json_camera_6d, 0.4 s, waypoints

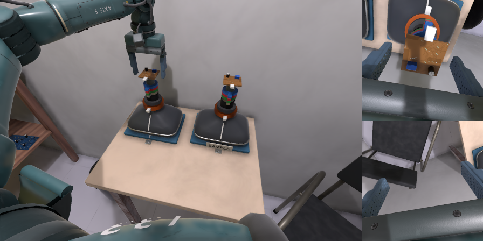R 435 -45 142, 0 72 69, -92 -27 28, 110. L -109 -166 574, -1 72 70, -97 -16 15, 90. Base. Head 23 44. Camera 539, 0 -72 -69
{"right": {"position": [0.435, -0.045, 0.142], "rotation": [-0.391, 0.640, -0.662, -0.921, -0.271, 0.281], "gripper": 0.110}, "left": {"position": [-0.109, -0.166, 0.574], "rotation": [-0.225, 0.677, -0.701, -0.974, -0.164, 0.154], "gripper": 0.090}, "base": [0.000, 0.000, 0.000], "head": [0.401, 0.768]}

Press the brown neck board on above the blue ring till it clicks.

{"right": {"position": [0.435, -0.045, 0.142], "rotation": [-0.391, 0.640, -0.662, -0.921, -0.271, 0.281], "gripper": 0.110}, "left": {"position": [-0.109, -0.187, 0.551], "rotation": [-0.225, 0.676, -0.702, -0.974, -0.165, 0.153], "gripper": 0.090}, "base": [0.000, 0.000, 0.000], "head": [0.400, 0.768]}
